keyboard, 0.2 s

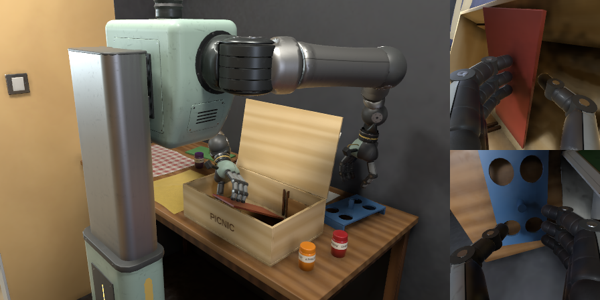R 444 499 1160, -10 99 9, -55 -13 83, 43, tips 0 -32 145, 23 30 147, 0 30 147, -23 30 147. L 25 550 1105, 20 57 -80, -66 68 32, 33, tips 0 27 145, 23 -24 147, 0 -24 147, -23 -24 147. Base. Camera 1437, 0 32 95, 100 0 0

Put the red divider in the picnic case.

L> x9 thumb 0 -3 0 index 0 3 0 middle 0 3 0 ring 0 3 0
